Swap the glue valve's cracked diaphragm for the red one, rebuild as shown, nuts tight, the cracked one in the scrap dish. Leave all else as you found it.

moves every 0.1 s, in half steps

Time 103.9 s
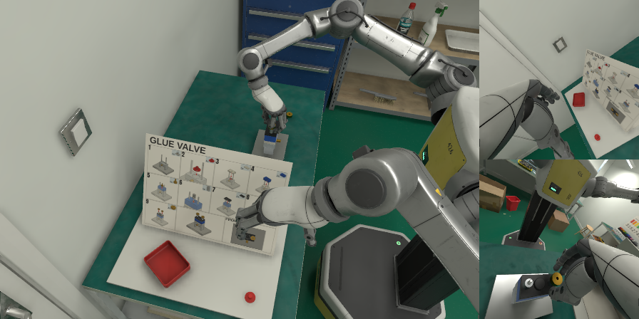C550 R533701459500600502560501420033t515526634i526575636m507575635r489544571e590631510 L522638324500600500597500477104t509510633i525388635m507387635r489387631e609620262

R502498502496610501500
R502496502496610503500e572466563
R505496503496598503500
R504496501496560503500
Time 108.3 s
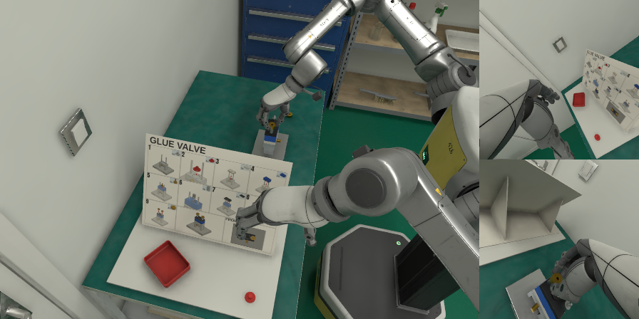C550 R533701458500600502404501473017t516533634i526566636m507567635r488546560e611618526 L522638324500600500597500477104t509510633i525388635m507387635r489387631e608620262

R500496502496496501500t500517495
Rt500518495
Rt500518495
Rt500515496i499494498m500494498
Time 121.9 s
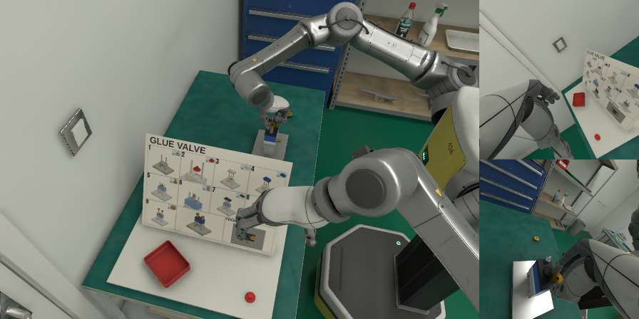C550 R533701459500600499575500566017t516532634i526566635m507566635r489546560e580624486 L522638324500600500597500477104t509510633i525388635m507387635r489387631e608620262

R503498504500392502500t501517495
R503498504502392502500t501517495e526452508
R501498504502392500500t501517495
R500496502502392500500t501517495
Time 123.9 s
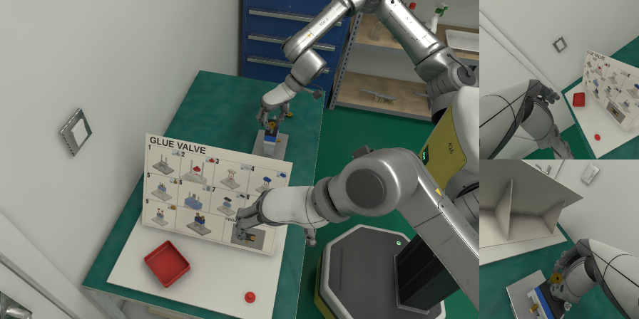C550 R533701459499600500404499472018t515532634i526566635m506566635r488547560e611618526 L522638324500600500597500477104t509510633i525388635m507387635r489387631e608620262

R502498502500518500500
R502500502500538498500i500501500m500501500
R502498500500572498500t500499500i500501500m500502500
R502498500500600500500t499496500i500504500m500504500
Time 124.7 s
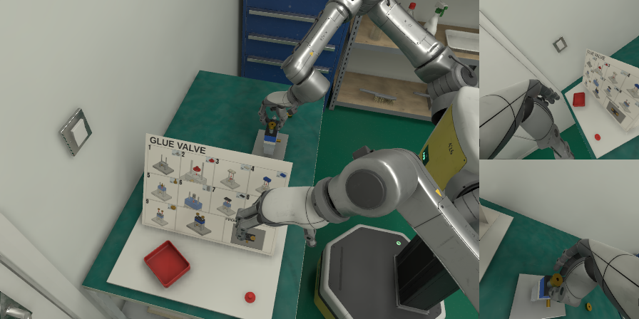C550 R533701459499600498431501572034t514525634i526575636m506575636r488546565e596611505 L522638324500600500597500477104t509510633i525388635m507387635r489387631e608620262

R504500501502616498500i500499500
R504500501504616497500r501498504e444528422
R504500499502616498500
R504498499502614498500r500499502
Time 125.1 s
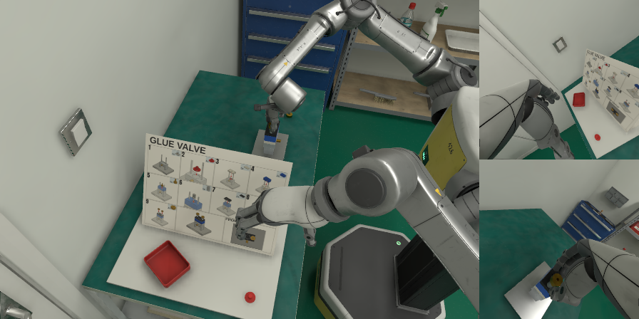C550 R533700459499600499506501600032t515526634i526575636m507575636r490543570e586615491 L522638324500600500597500477104t509510633i525388635m507387635r489387631e608620262

R504500501500614498500e465544459
R502500502500614498500
R502500500500616500500
R504500501498616500500
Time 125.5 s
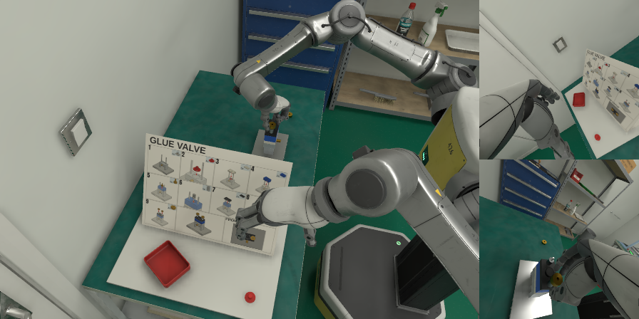C550 R533700458499600501576500564032t515526634i526574636m507575636r490543571e580625486 L522638324500600500597500477104t509510633i525388635m507387635r489387631e608620262

R504500501498614500500
R505500503498614498500e500542536
R502500502498614498500
R502500502496616501500
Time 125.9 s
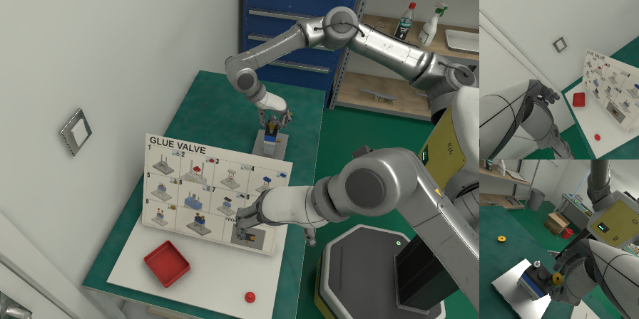C550 R533701459500600501599501489032t515526634i526574636m507575635r490543571e580632494 L522638324500600500597500477104t509510633i525388635m507387635r489387631e608620262

R502500502496616501500
R505498503496598501500e539500570
R504496501496558501500
R502496500
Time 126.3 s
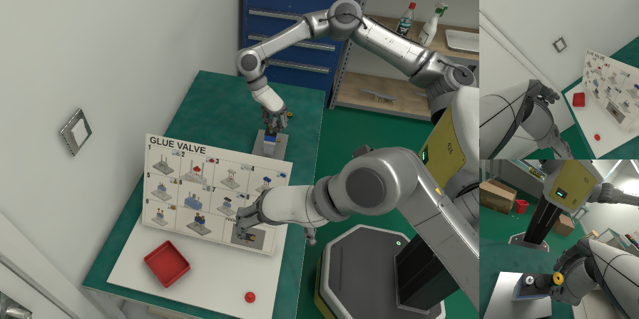C550 R533701459500600501573501431032t515526634i526574636m507575636r490543571e587632507 L522638325500600500597500477104t509510633i525388635m507387635r489387631e609620262

hold
hold
Rt500503500i500496500m500497500
Rt501505500i500494500m500495500
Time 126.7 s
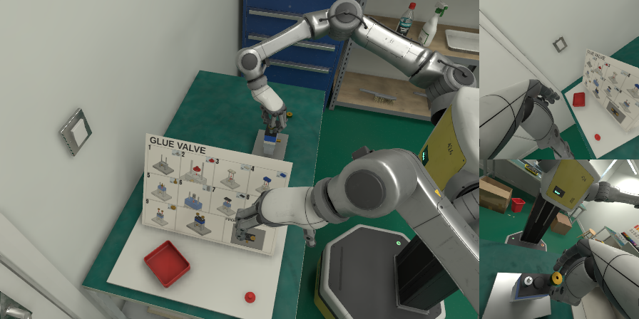C550 R533701458500600500572500430031t515527634i526574636m507574635r490543571e587632507 L522638324500600500597500477104t509510633i525388635m507387635r489387631e608620262

Ri500494500m500495500
Rt501504500i500494500m500494500
R502498502500498500500t501504500i500496500m500494500
R502498502500496500500i500499499m500494499
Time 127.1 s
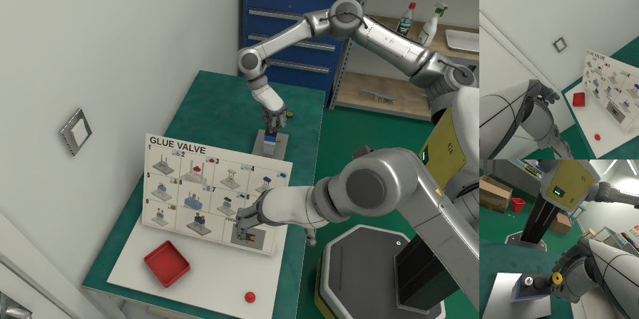C550 R533701458500600500572500431020t515532634i526568636m507568636r490543571e587632507 L522638324500600500597500477104t509510633i525388635m507387635r489387631e608620262

R502500502500492500500t500501500i499496499m500498499
R502500502500482500500t500507498i499493498m499496498r500500498
R502498502500460500500t501512496i498491497m499494497r500500497
R502498502500426500500t501511497i499492498r500500497
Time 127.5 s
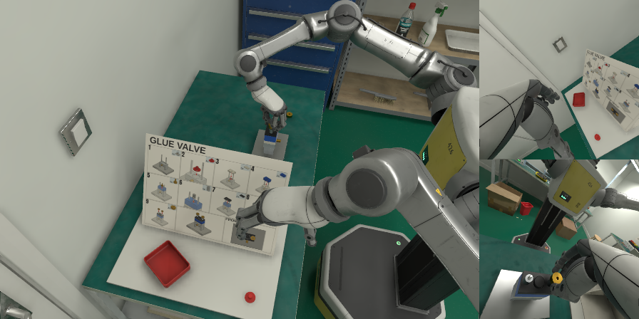C550 R533701459500600500581500442017t516533634i526567636m506567635r490543570e585633504 L522638324500600500597500477104t509510633i525388635m507387635r489387631e608620262

R502498502502398500500t501512496m500494497r500500497
R502498500502388500500t501513496i498491498m500493497r500500497
R504498499502386500500t501515495i498490497m500492497r500500497e478476429
R504498501502386502500t501514496r500500497
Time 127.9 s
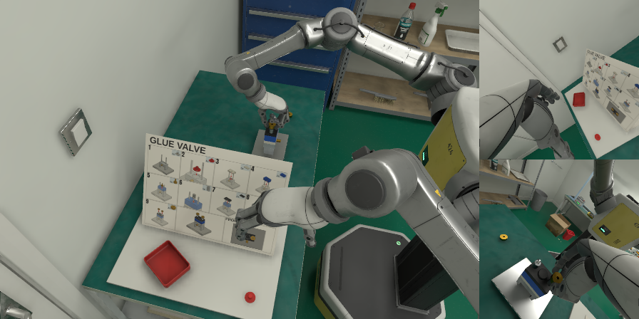C550 R533701458500600499599501513016t516534634i526567636m506566635r490543566e580631491 L522638324500600500597500477104t509510633i525388635m507387635r489387631e608620262

R502498500502384502500t500515496r500501497e499448449
R502498500502386500500t500515495m500493497r500501497e509440458
R502498502502386500500t500515495r500501497
R502498502502386502500t500515495
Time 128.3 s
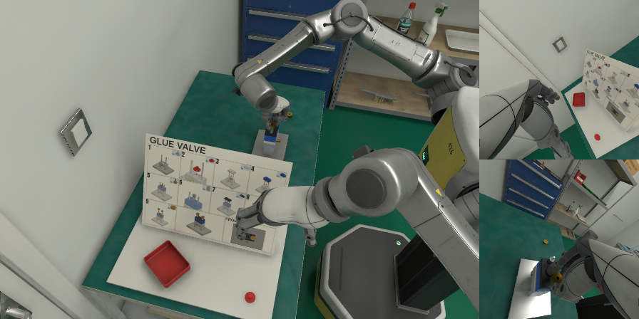C550 R533701458500600499559501581016t516534634i526566636m506566635r490544562e582620484 L522638324500600500597500477104t509510633i525388635m507387635r489387631e608620262

R502498502502386502500t500515495r500501498
R502498502500386502500t500515495r499502499
R502498502500386500500t500515495
R502498500500386500500t500515495
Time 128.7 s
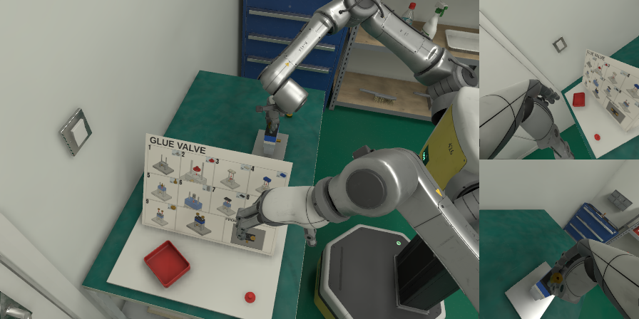C550 R533701458500600500481500598016t516533634i526566636m506566635r489546560e589611491 L522638324500600500597500477104t509510633i525388635m507387635r489387631e608620262

R502498500500388502500t500515495
R504498501500388502500t500516495
R504498501500388500500t500515495
R504498499500388500500t500516495e560514591
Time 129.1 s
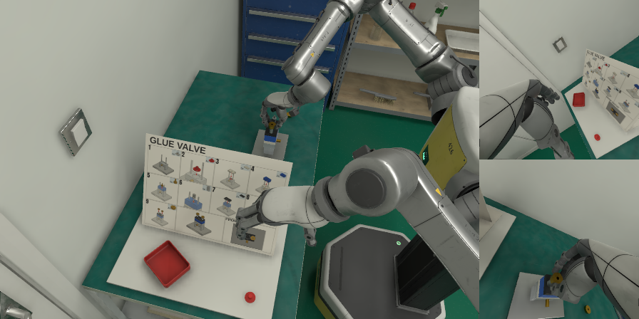C550 R533701458500600501415500553016t516533633i526566636m506566635r489546560e599609507 L522638324500600500597500477104t509510633i525388635m507387635r489387631e608620262

R504498501498392500500t500515496
R504498501498400500500t500515496
R504500501498408498500t500515496
R502498502496438501500t499515496
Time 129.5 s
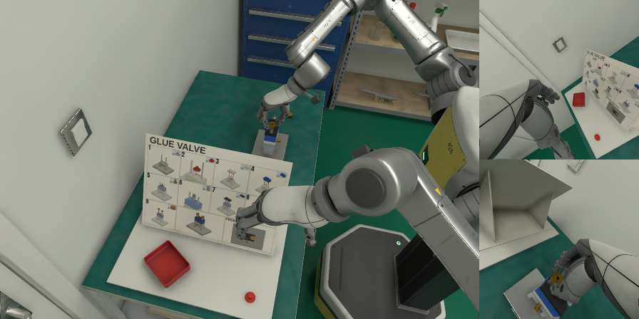C550 R534701458500600502401500483016t516534634i526566636m506566635r489546560e610615523 L522638324500600500597500477104t509510633i525388635m507387635r489387631e608620262

Rt499515496
Rt499515495m500494498e500504502
Rt499516495
Rt499515495
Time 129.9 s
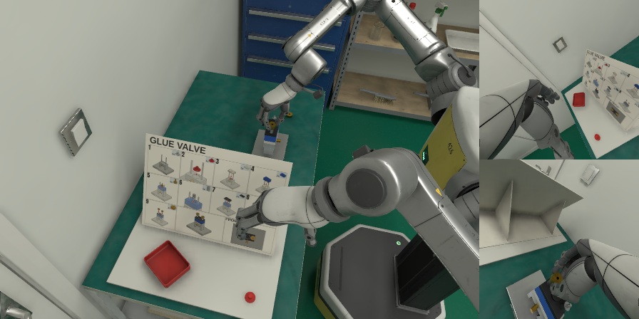C550 R533701458499600500404499472016t516534634i526566636m506566635r489546560e612617526 L522638324500600500597500477104t509510633i525388635m507387635r489387631e608620262

Rt499515495
R502498500t499515495
R502496500t499515495
R502494500t499515495
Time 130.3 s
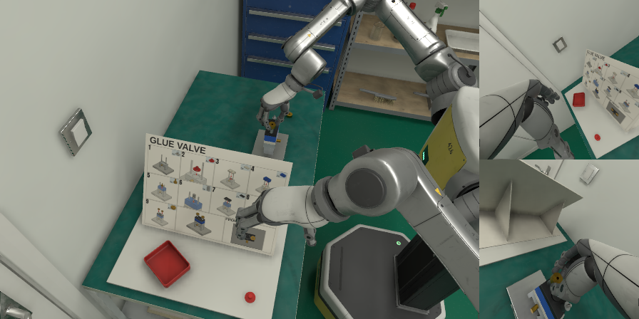C550 R533701458500600500404500472016t516533634i526566636m506566635r489546560e611617526 L522638324500600500597500477104t509510633i525388635m507387635r489387631e608620262

R502492500t499515495
Rt499515495
R504496501t499515495
Rt499515495
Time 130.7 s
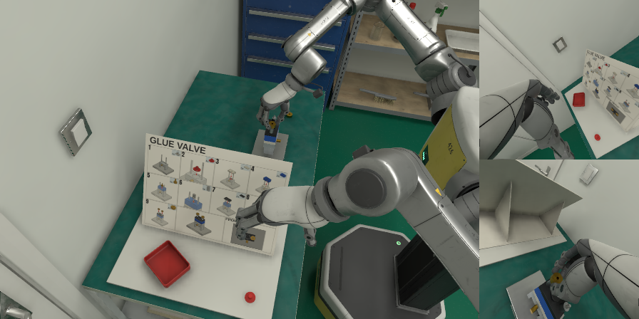C550 R533700458500600500404500472016t516533633i526566636m506566635r489546560e612617526 L522638324500600500597500477104t509510633i525388635m507387635r489387631e608620262

Rt499515496
R502498502500498500500t498515496
Rt498515496
R502494502500500500500t498515495
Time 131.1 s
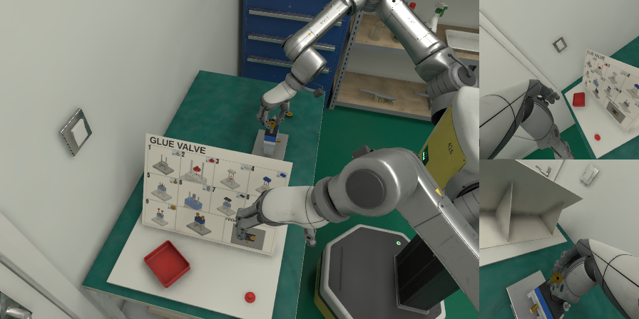C550 R533700458500600500404500472016t516533634i526566636m506566635r489546560e612617526 L522638324500600500597500477104t509510633i525388635m507387635r489387631e608620262

R502484502t498515495
R505468505500502500500t498515495
R513454518500506500500t498515495
R525452540500512500500t498515495
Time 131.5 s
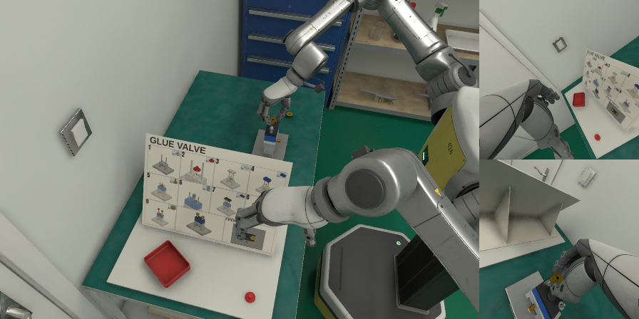C550 R534694460500600500404500474016t516533634i526566636m506566635r489546560e615615527 L522638324500600500597500477104t509510633i525388635m507387635r489387631e608620262

R540466566500520500500t498515496
R549486587500528500500t498515496e571490536
R555498598500530500500t498515496e578496539
R556510600500532500500t498515495e578506539
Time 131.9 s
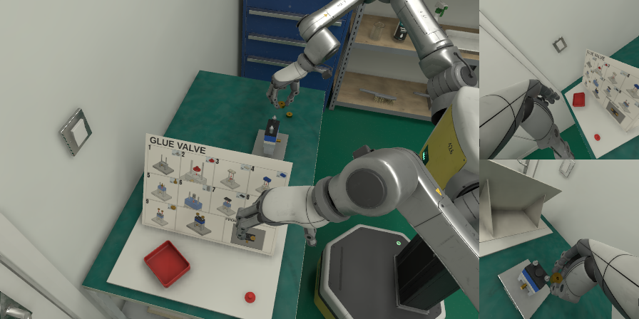C550 R543690476499600500400499491016t516533634i526566636m506566635r489546560e630613535 L522638324500600500597500477104t509510633i525388635m507387635r489387631e608620262

R555526596500530498500t498515495e569516537
R549548587502528498500t498515495e554522529
R540574570502522498500t498515495e528528522
R529594550502516500500t498515495e503530516
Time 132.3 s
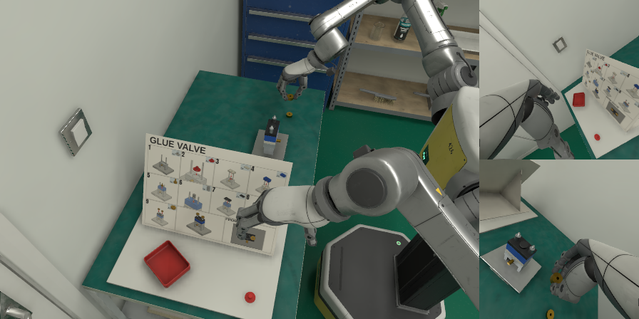C550 R553700493500600500401500510016t516533634i526566636m506566635r489546560e642617542 L522638324500600500597500477104t509510633i525388635m507387635r489387631e608620262

R517606528500510500500t497515495e473534507
R508612513t497515496
R505612503t497515496
R502604502t497515496
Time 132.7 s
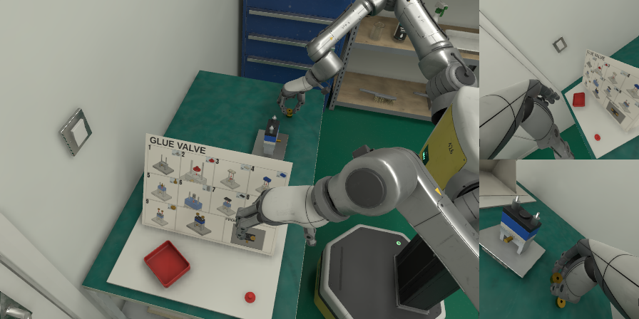C550 R554722497500600499401500514016t516533634i526566636m506566635r489546560e635625543 L522638324500600500597500477104t509510633i525388635m507387635r489387631e608620262

R502584500t497516495
R502562500t497516495
R502538498t497515495
R502518498t497515495e481510493
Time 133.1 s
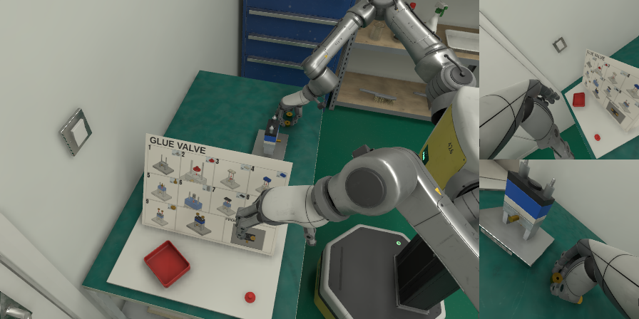C550 R554737497500600499401500514016t516533634i526566636m506566635r489546560e629633543 L522638324500600500597500477104t509510633i525388635m507387635r489387631e608620262

R502506500t497515495
Rt497515495
Rt497515495
Rt497515495
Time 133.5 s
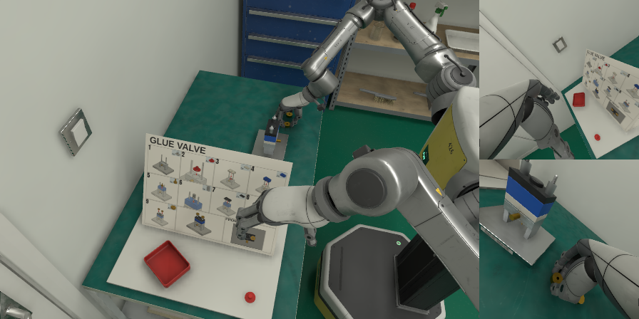C550 R554737497500600499401500514016t516533634i526566636m506566635r489546560e628633543 L522638324500600500597500477104t509510633i525388635m507387635r489387631e608620262

Rt498509497i498494498m500497498
Rt500502500i500499500m500499500
Rt500499500i500501500m500501500
hold
Ri500501500m500501500
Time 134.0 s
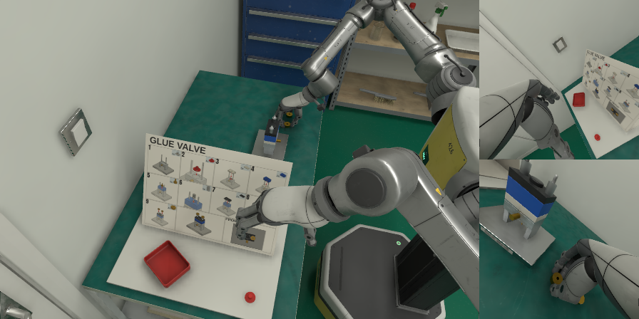C550 R554737497500600500401500514020t515531634i527567636m506567635r489546560e628633543 L522638324500600500597500477104t509510633i525388635m507387635r489387631e608620262

Rt500499500i500501500m500502500
R502496500t499496500i500505500m500505500
R502484500t499492500i500511500m500510500r500498504
R502464500t499494500i499509499m500508500r501497507
R502438502t500497500i499504499m500504500r501497507
